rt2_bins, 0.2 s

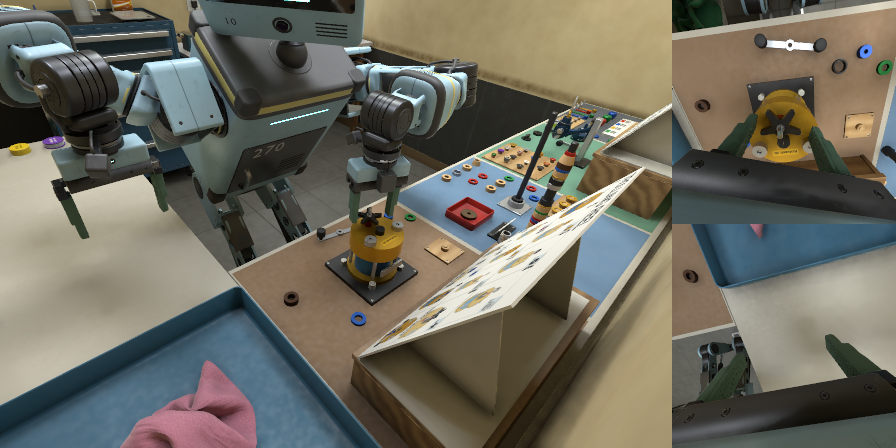R 295 -439 211, 0 0 -100, 0 -100 0, 110. L 469 -32 143, 0 0 -100, 34 94 0, 72. Base. Camera 862 -513 577, -57 55 -61, 66 75 6

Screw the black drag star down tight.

0 128 128 128 128 128 128 0 126 128 128 130 129 214 89 128 128 128
